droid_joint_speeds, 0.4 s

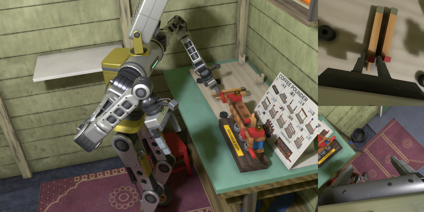R joints 153 99 -110 112 -88 109 -165, 335 -471 422, 42 0 -91, 0 -100 0, 110. L joints 86 90 -134 119 -159 46 98, 327 450 47, 43 25 -87, 50 -87 0, 33. Torso joints 465. Base. Camera 623 -1301 1162, -30 77 -57, 95 32 -7

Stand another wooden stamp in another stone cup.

[0.01, -0.02, 0.01, -0.02, 0.01, 0.01, 0.00, 0.00, -0.09, -0.11, -0.02, -0.08, -0.11, -0.05, 0.18, 0.70, -0.009, 0.000, 0.000, 0.000]
